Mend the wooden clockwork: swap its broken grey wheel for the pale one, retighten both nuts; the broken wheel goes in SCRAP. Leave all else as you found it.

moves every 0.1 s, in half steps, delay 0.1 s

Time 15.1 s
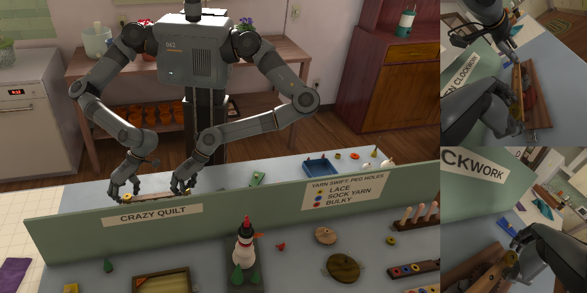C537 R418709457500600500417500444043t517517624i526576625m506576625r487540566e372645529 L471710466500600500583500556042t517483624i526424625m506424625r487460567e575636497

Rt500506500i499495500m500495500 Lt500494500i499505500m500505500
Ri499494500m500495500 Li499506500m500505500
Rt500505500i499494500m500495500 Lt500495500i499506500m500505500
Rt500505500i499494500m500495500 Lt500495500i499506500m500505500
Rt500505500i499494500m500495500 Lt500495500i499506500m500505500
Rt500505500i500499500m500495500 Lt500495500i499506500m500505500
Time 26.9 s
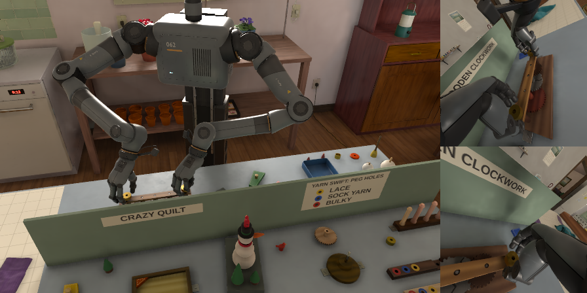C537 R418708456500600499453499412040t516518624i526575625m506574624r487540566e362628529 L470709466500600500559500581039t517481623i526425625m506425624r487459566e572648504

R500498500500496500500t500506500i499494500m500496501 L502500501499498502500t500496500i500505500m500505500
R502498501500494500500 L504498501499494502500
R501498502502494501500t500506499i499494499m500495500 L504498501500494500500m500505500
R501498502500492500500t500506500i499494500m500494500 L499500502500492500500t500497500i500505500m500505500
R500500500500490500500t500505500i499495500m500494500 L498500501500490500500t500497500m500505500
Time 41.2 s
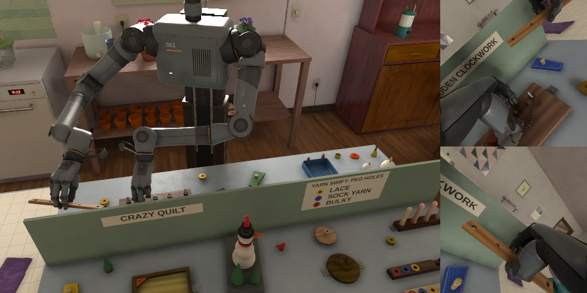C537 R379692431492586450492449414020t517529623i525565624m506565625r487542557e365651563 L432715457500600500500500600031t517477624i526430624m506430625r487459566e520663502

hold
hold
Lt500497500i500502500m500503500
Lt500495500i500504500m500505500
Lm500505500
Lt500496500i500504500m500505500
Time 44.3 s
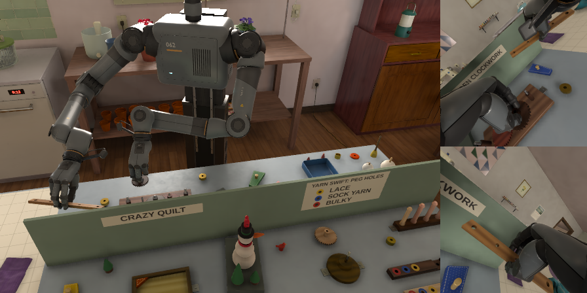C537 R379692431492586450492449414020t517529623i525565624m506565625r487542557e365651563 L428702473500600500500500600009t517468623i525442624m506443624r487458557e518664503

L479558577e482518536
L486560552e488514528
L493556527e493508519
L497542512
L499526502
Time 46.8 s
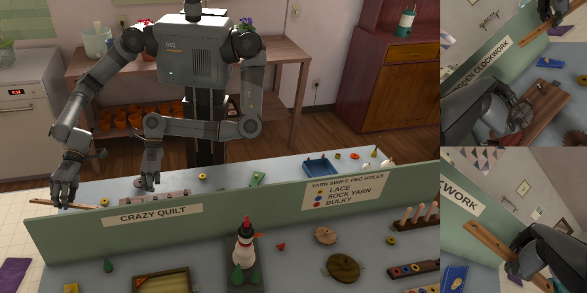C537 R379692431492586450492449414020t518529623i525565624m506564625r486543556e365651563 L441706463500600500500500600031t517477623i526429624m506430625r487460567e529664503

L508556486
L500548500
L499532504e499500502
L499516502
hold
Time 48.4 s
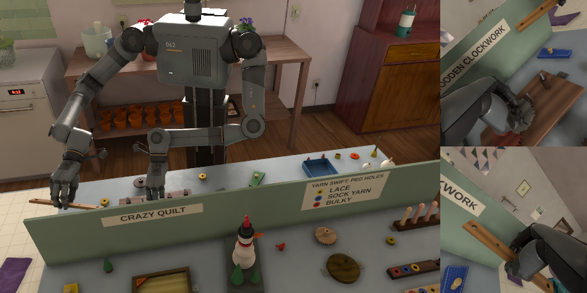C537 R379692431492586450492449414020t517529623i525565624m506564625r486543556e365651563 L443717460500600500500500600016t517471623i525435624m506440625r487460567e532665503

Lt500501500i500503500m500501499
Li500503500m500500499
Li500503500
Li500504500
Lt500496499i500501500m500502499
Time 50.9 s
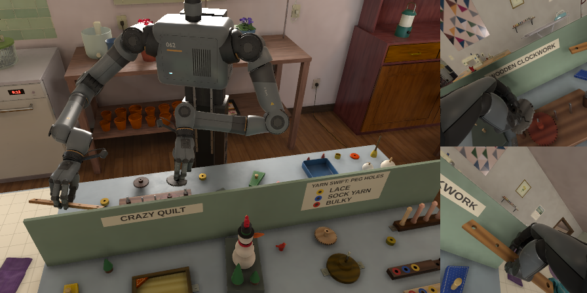C537 R379692431493586450492449414020t517529623i525565624m506564625r486543556e365651563 L466695467481596478472516595009t517467623i525440624m506443624r486457556e554665513

L590506529481472517500e575482558
L590508529484472514500e570474555
L592510528492470506500e555476555
L596510529498466499500e544480552
L597508531501464496500e539480548
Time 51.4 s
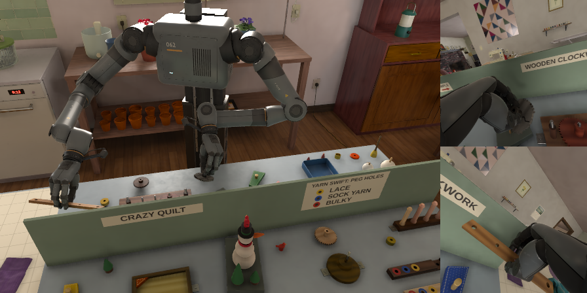C537 R379692431492586450492449414020t517529623i525565624m506564625r486543556e365651563 L491696475479589460446523581009t517467623i525440624m506443624r486457556e574660529

L600508530502462494500e532482563
L602508528502462494500e523488589
L602508530502462494500e513488610
L602508530502462494500e503486615
L602510530502462494500e493482614
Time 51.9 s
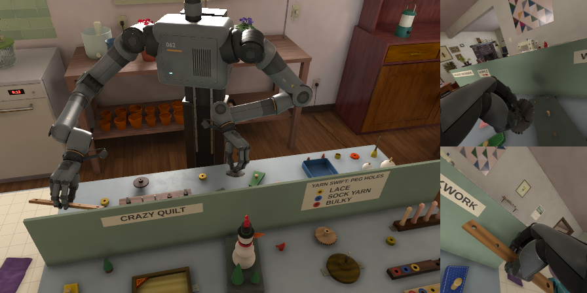C537 R379692431492586450492449414020t517529623i525565624m506564625r486543556e365651563 L519698483497590457422525558009t517467623i525440624m506443624r486457556e582655550

L602510530502464494500e489478601
L602510530502464494500e485476591
L602510530502462494500e488476572
L602510530502462494500e497472549
L602510528502462494500e502472536
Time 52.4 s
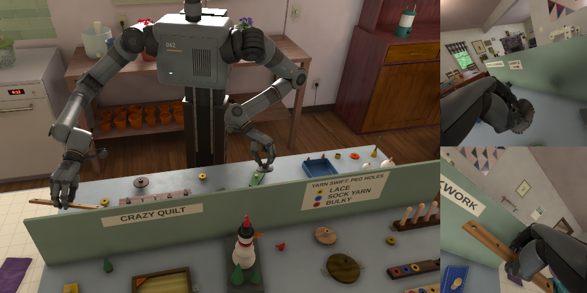C537 R379692431493586450492449414020t517529623i525565624m506564625r486543556e365651563 L547700492514590460408528529009t517467623i525440624m506443624r486457556e581648576

L600510528504464495500e500474531
L594510528506466500500e498476531
L586508526509468505500e496478528
L579506522513470512500e497482524
L576506519516472517500t500485495e496484522
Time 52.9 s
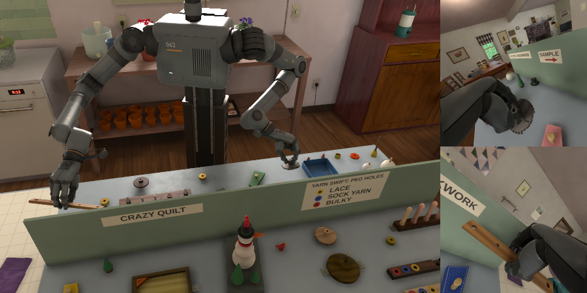C537 R379692431492586450492449414020t517529623i525565624m506564625r486543556e365651563 L573702499524592471403526501009t517467623i525440624m506443624r486457556e581640586

L574506518517474519500e495488519
L573506520517474519500e494492515
L573506520517474519500e493498509
L576506519517474519500e496504501
R500500500 L574508518517476519500e499508498
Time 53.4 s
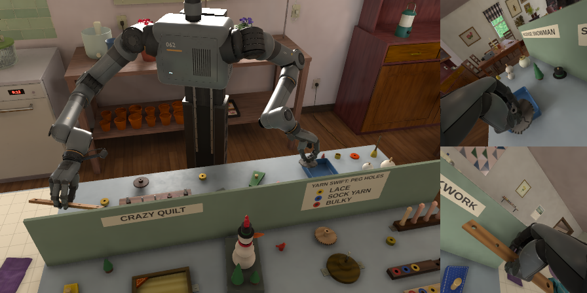C537 R379692431492586450492449414020t517529623i525565624m506564625r486543556e365651563 L593703505511599490403509479009t517467623i525440624m506443624r486457556e580636590

L572508518514480516500e502508494
L558510516509486511500e504502495
L540510513504492507500
L521506508501496502500t500488496i500506498
Lt500491497i500504498m500506497
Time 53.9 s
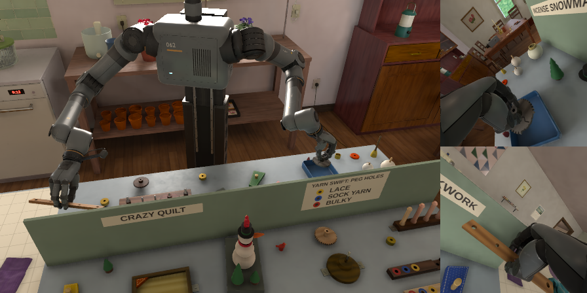C537 R379692431492586450492449414020t517529623i525565624m506564625r486543556e365651563 L609706509499600500406499465009t517467623i525440624m506443624r486457556e580637589

Rt501522493
Li500504499
L500502500
L498512506
L495524509
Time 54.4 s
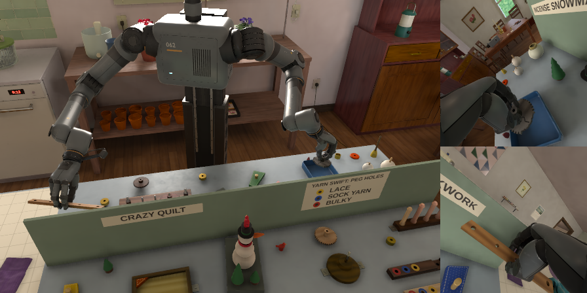C537 R379692431492586450492449414020t516529623i525565624m506565625r486543556e365651563 L609706509500600500406500465009t516467623i525440624m506443624r486457556e580637589

L495542509
L496552505
L499546502e498510491
L500534500e502506492
L499524502
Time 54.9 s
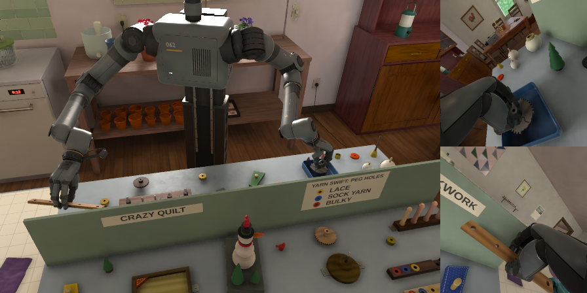C537 R379692431492586450492449414020t516529623i525565624m506565625r486543556e365651563 L608717511500600500406500465009t516467623i525440624m506443624r486457556e579640589

L500516500
Lt500489497
L500510500t501487496i500505498m500507497
L500510500t501485496i500506498
Rt503522493 Lt501484495m500508497
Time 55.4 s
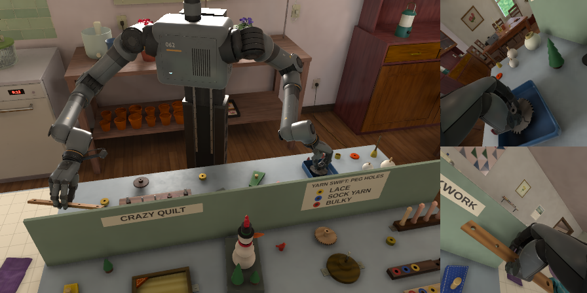C537 R379692431493586450492449414020t516529623i525565624m506565625r486543556e365651563 L608719511500600500406500465009t516468623i525440624m506443623r486457556e579641588

Lt501488497i500505499m500506498
Lt500496499i500502500m500502499
L500508500t500501500i500499500m500499500
L499506502t500502500
Lt500502500i500498500m500498500
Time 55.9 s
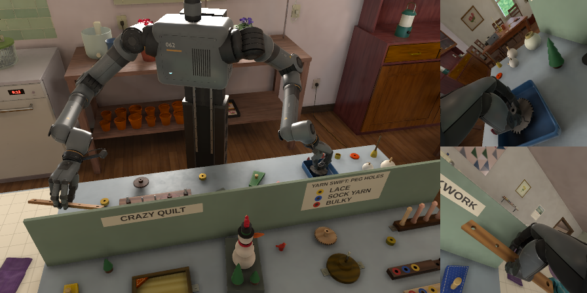C537 R379692431493586450492449414020t516529623i525565624m506565625r486543556e365651563 L608720511500600500406500465011t516469623i525439624m506442623r486457556e579641588

Lt500502500i500498500m500497500
L500496500t500506500i501494500m500492500r500501502
L500482500t500507500i501492500m500490501r500501505
L500466500t501505501m500492501r500503506
L502444501m500495501r500502506
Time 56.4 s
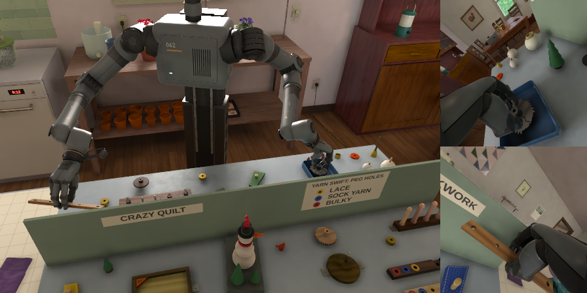C537 R379692431492586450492449414020t516529623i525565624m506565625r486543556e365651563 L608717511500600500406500465026t516476623i525432624m506433624r487458560e578641588

L501428498r500501505e507476510
L494438478493496494500r500500504e509492496
L490458456487492488500e506514479
L488466445485492487500e504526470
L487466442485492487500e505526466
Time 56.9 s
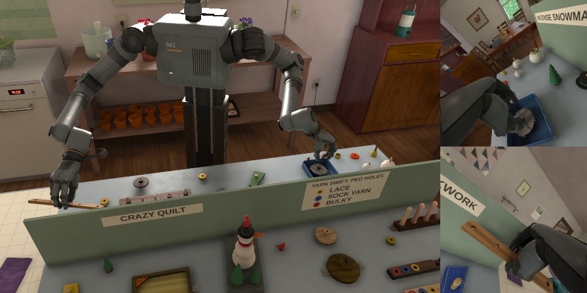C537 R379692431492586450492449414020t516529623i525565624m506565625r486543556e365651563 L607702505505600493408502462030t517477624i526430624m506430625r487460566e580639589

L486454438481490486500e507528458
L484440431478488483500e508530448
L481434426478488483500e508532440
L483436427478488483500e510530434
Rt504522492 L486448440483490487500e508522442
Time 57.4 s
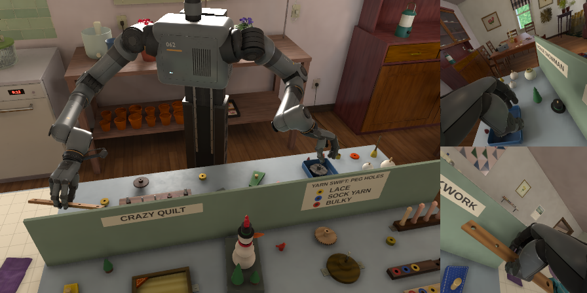C537 R379692431492586450492449414020t516529623i525565624m506565625r486543556e365651563 L603687485521595476413507452030t517477624i526430624m506430625r487460566e582647576

L490462456486492490500e505516454
L492466460488494490500e490528460
L492464460488494492500e427584455
L492464460492496500500e365622433
L490468460498496506500e362602414
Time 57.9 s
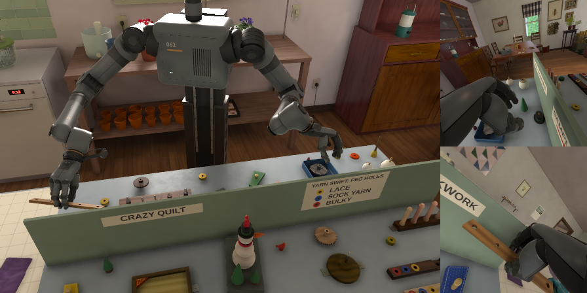C537 R380692431492586450492449414020t517529623i525565624m506565625r486543556e365651563 L601676473531589466417508445030t517477624i526430624m506430625r487460566e576658562

L489468457500496506500e390560403
L491464450502494509500e398534382
L491462435506492514500e389512347
L488464424513492520500e390482328
L485476419518490524500e407452335
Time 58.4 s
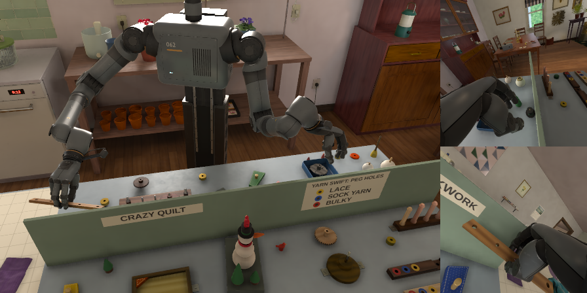C537 R379692431492586450492449414020t517529623i525565624m506565625r486543556e365651563 L598666458523593470420500440030t517477624i526430624m506430625r487460566e544674530

L486488417522490525500e431432354
L486498415523490523500e452420375
L488512418522490519500e474420399
L488536422522490517500e496430424
L491562435519492514500
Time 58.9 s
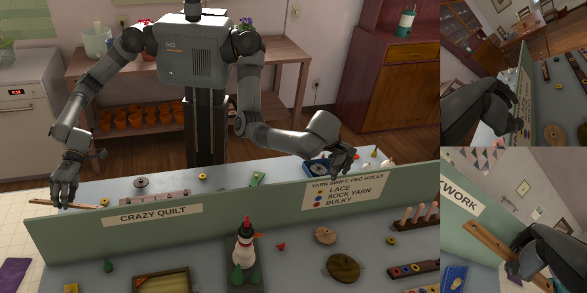C537 R379692431492586450492449414020t517529623i525565624m506565625r486543556e365651563 L594666436503600492427497432030t517477624i526430624m506430625r487460566e527656493

Rt502522493 L493584457512494508500
L497598474507496504500
L500604485505498504500
L501602490
L501598490502498501500
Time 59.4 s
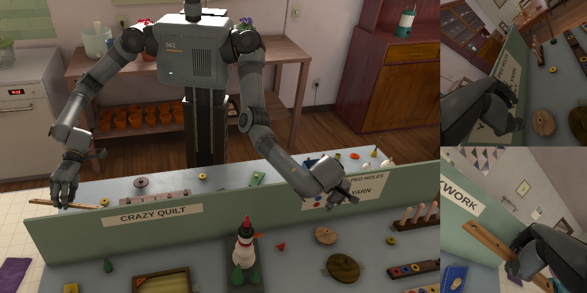C537 R379692431492586450492449414020t517529623i525565624m506565625r486543556e365651563 L592691427496600503430500428030t517477624i526430624m506430625r487460566e530648485

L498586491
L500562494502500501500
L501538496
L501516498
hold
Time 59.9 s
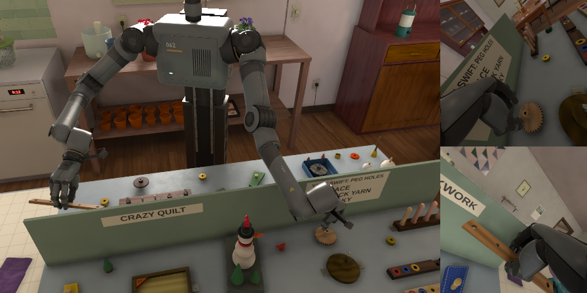C537 R379692431492586450492449414020t517529623i525565624m506565625r486543556e365651563 L592708426495600505431501428030t517477624i526430624m506430625r487460566e535646484

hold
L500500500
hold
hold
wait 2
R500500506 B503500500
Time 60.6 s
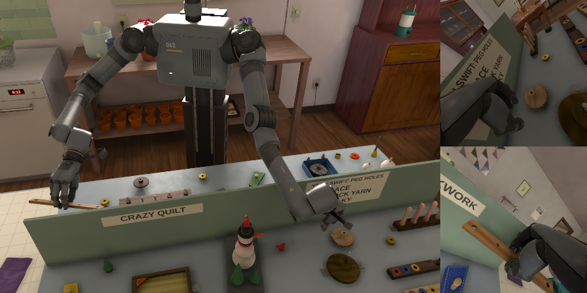C537 R379692431492586450492449414020t517529623i525565624m506565625r486543556e365651563 L591709426495600505431500428030t517477624i526430624m506430625r487460566e535646484

R503500513 B506500500
R504500516 B509500500
R503502518 B511500500
R504500522 B512500500
R505500526 B513500500
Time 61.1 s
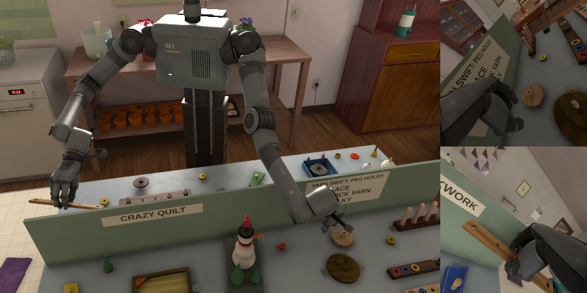C537 R379692431492586450492449414020t517529623i525565624m506565625r486543556e364652562 L591709422495600505431500428030t517477624i526430624m506430625r487460566e534646480

R505498528 B514500500
R506500524 B513500500
R505502520 B511500500
R503500518 B509500500
R503498513t501522493 B506500500
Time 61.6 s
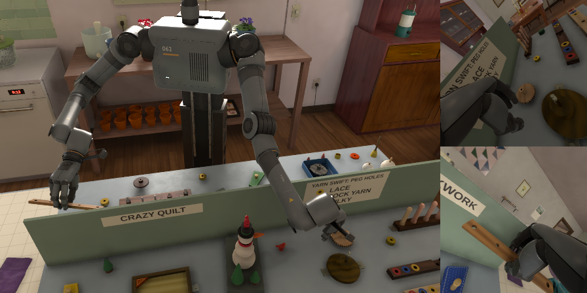C537 R379692431493586450492449414020t517529623i525565624m506565625r486543556e363652562 L589709415495600505431501428030t517477624i526430624m506430625r487460566e533646473

B503500500
R501498504
hold
hold
hold
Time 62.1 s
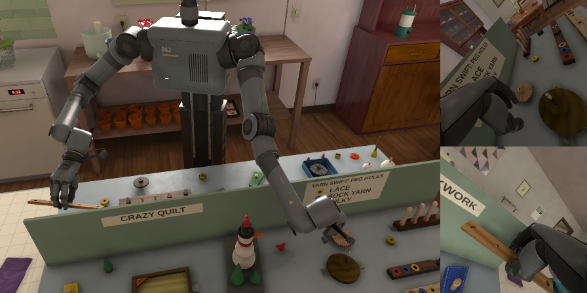C537 R379692431493586450492449414020t516529623i525565624m506565625r486543556e363652562 L589709414495600505431500428030t517477624i526430624m506430625r487460566e533646472

hold
Le495496496
L502500501e488490490
Le485484487
L499498502e485484487
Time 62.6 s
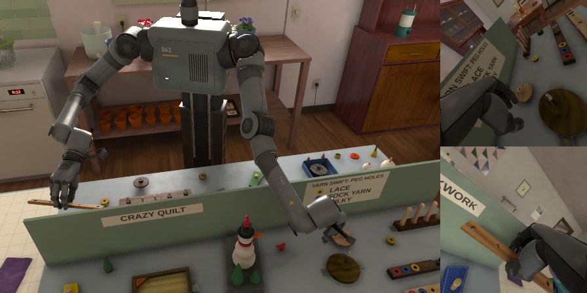C537 R379692431493586450492449414020t516529623i525565624m506565625r486543556e362652562 L589709414495600505431500428030t517477624i526430624m506430625r487460566e532645471

L501498502e487484488
L501500502e487484486
Le487484488
Rt503522493i499490497 L499500502501500498500e491484489
L501500502e493484490
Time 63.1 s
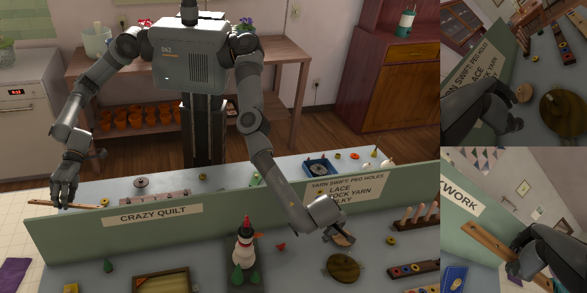C537 R379692431493586450492449414020t516529623i525565624m506565625r486543556e363652562 L589708414495600505430500428030t517477624i526430624m506430625r487460566e528640468

L501502502e493482488
Le493482488
L501500502502498501500e496478491
Le499478489
Le496478491
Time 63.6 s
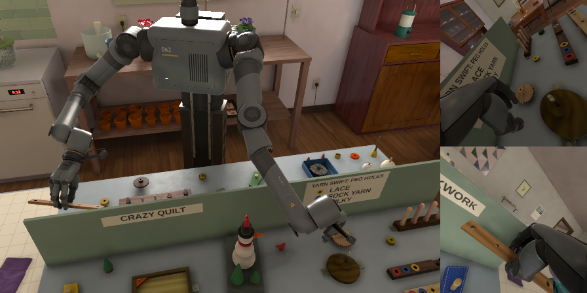C537 R379692431493586450492449414020t516529623i525565624m506565625r486543556e363652562 L589709414495600505431500428030t517477624i526430624m506430625r487460566e526635465

L499500502501500498500e494478490
Le494476490
Le499476489
L501500502e501476490
Le503476490
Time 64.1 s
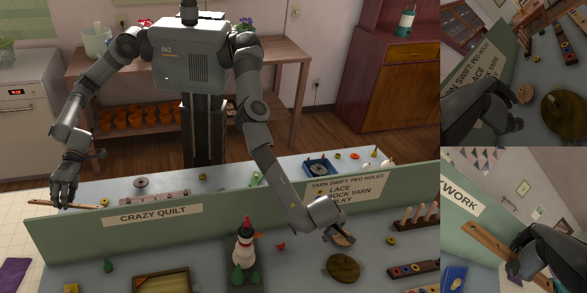C537 R379692431493586450492449414020t516529623i525565624m506565625r486543556e363652562 L589708414495600505431500428030t517477624i526430624m506430625r487460566e525629462

L499502502502502501500e505476491
Le504484495
Rt504522492 L500500500500500500500
hold
hold
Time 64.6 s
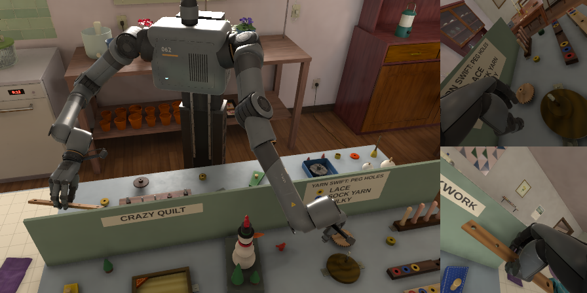C537 R379692431493586450492449414020t517529623i525565624m506565625r486543556e363651562 L589709414495600505431500428030t517477624i526430624m506430625r487460566e526624460

L510502507
L523504513500502500500
L538506521498504499500e501510502
L549508526e504518507
L554508530498504499500e510522507
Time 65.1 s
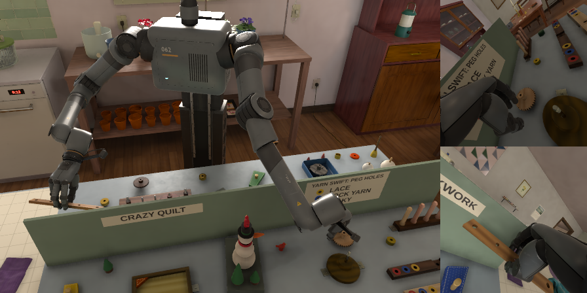C537 R379692431493586450492449414020t518529623i525565625m506565625r486543556e363651562 L595710417496600505429500429030t517477624i526430624m506430625r487460566e527625460

L554508530498504499500e512522510
L542506522e512518510
L527504514498502499500e507512504
L512502508e501508502
hold
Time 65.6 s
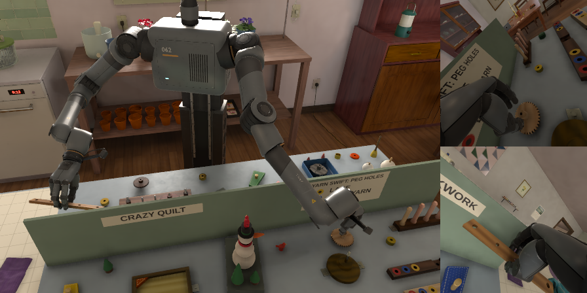C537 R379692431493586450492449414020t518529623i525565625m506565625r486543556e363652562 L606712423496600503428499431030t517477624i526430624m506430625r487460566e530630462

L500500500
Rt501521493i499489497
hold
hold
L500514500e507520510
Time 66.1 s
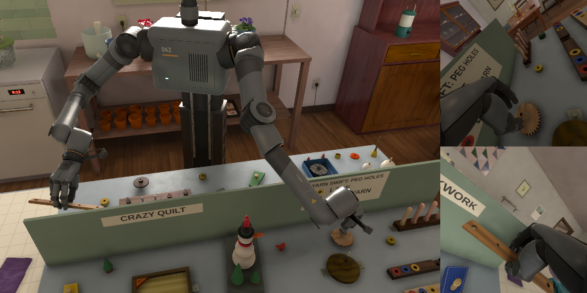C537 R379692431493586450492449414020t517529623i525565625m506565625r486543556e362652562 L606712423496600503427500431030t517477624i526430624m506430625r487460566e530631463

L499528498e516534517
L499536498e522532517
L501530498e520522516
L502518501
hold
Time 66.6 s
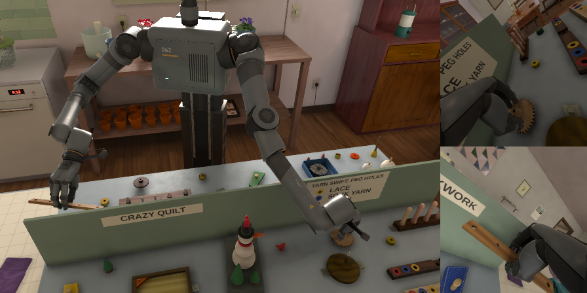C537 R379692431493586450492449414020t517529623i525565625m506565625r486543556e362652562 L606719423496600504428500431030t517477624i526430624m506430625r487460566e534637466

hold
hold
Lt500496500i500501501m500503500
Lt500493500i500503501m500505500
Li500504500m500505500
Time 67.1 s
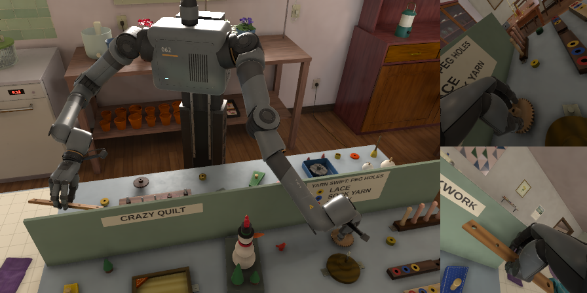C537 R379692431493586450492449414020t517529623i525565625m506565625r486543556e363652562 L606719423496600503428500431028t517475624i526430625m506431625r487460566e535638467

Lt500494500i499506500m500505500
Lt500495500i499506500m500505500
Lt500495500i500505500m500505500
Lt500495500i499506500m500505500
Lt500499500i499506500m500501500
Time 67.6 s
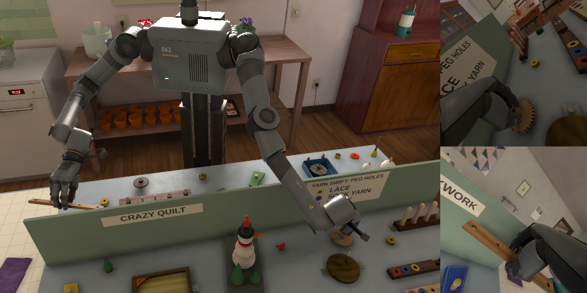C537 R379692431493586450492449414020t517529623i525565625m506565625r486543556e363652562 L606719423496600503427500431012t517467624i525438625m506438625r487460566e535638467

Lt500497499i500502499m500502499
Lt501489497i500503498m500504498r500500499
Lt501483494i500505497m500507497r500500497
hold
Lt501486495i499507498r500500497
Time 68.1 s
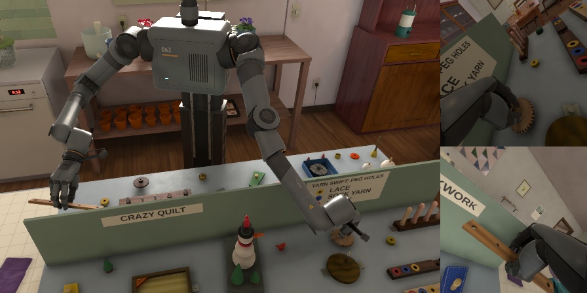C537 R379692431493586450492449414020t517529623i525565625m506565625r486543556e363652562 L606719423496600503427500431009t517465624i525439624m506439625r487460564e535638467

Lt501487496r500500497
Lm500508497r500500497
hold
Lr500500497
L500496500
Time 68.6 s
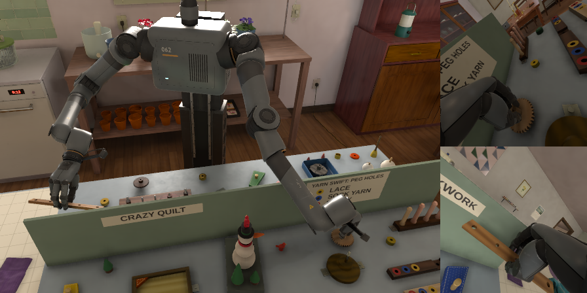C537 R379692431493586450492449414020t517529623i525565625m506565625r486543556e363652562 L606719423496600503427500431009t517465624i525439625m506440625r487460560e535638467

L500482500t501485496i499507498r500499498
L498464499t502485495r500499498
L490438499497504497500i499508498
L480416499495508496500i499508497m500508496r500499499
L469408500491510493500t501484494i499509497m500509496r500498499e404454486
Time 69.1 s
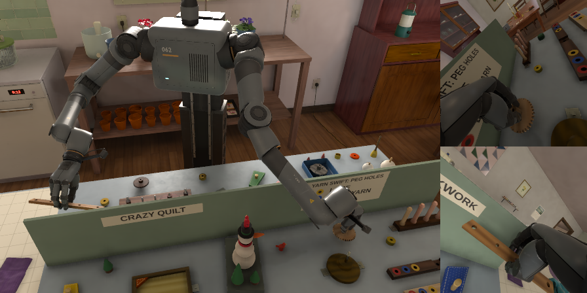C537 R380692431492586450492449414020t517529623i525565625m506565625r486543556e363652562 L605709423497600502426499433009t517465624i525439625m506439625r487459557e527634464

L467412499490512493500t502482493i499510496m500510495e408452493
L473432501491510493500i499509497m500509496
L483456501495506495500
L494480500499504498500
hold
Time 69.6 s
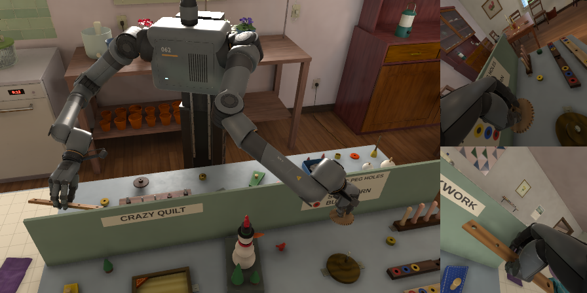C537 R379692431493586450491449414020t517529623i525565625m506565625r486543556e363652562 L598691422503600494420499440008t517465623i525440625m506440624r486457556e507624463

hold
hold
hold
Le502522507
Le504544516
L499500498e507554521
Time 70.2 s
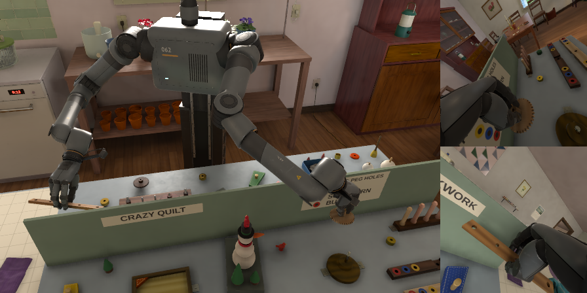C537 R379692431493586450492449414020t517529623i525565625m506565625r486543556e362652562 L599691422503600495420499440008t517465623i525440625m506440624r486457556e506626463

Le510554524
L498500499499500502500e514554525
Le518552526
L500500500e522550527
L501500498498500499500e526546526
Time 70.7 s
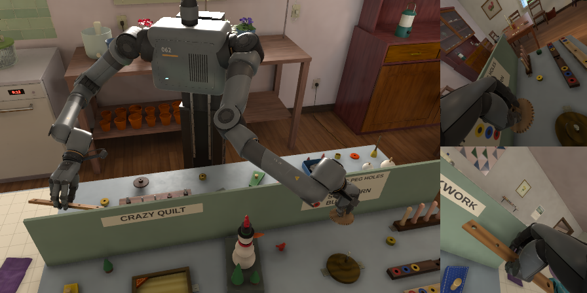C537 R379692431493586450492449414020t517529623i525565625m506565625r486543556e362652562 L598691422503600495420499440008t517465623i525440625m506440624r486457556e509641470

Le530544527
Le534542528
L500498500499500502500e538540527
L500498500e540536528
Le542532528
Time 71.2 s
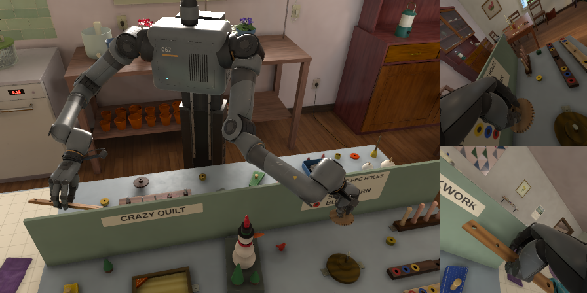C537 R379692431493586450492449414020t517529623i525565625m506565625r486543556e363652562 L599691422503600495420499439008t517465623i525440625m506440624r486457556e518653477

L500500500e546528529
Le548526528
L501500498e550522528
Le553518527
L500498500e555512528
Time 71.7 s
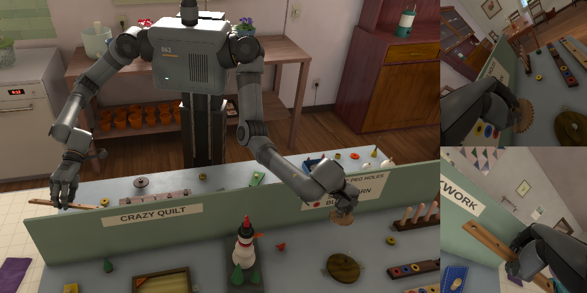C537 R379692431493586450492449414020t517529623i525565625m506565625r486543556e362652562 L599691422503600495421500439008t517465623i525440625m506440624r486457556e531660485

Le557508528
L498498499499502502500e555504526
L490488499e541502518
L480474499e505500504
L471466498492506498500e481510507
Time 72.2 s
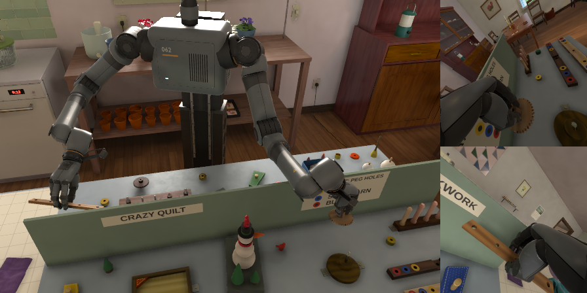C537 R379692431493586450492449414020t517529623i525565625m506565625r486543556e363652562 L598690422503600495420499440008t517465623i525440625m506440624r486457556e545662492

L467466499486514492500
L458462503482520489500
L445454503482522489500
L436456505480524488500
L432464504479524486500
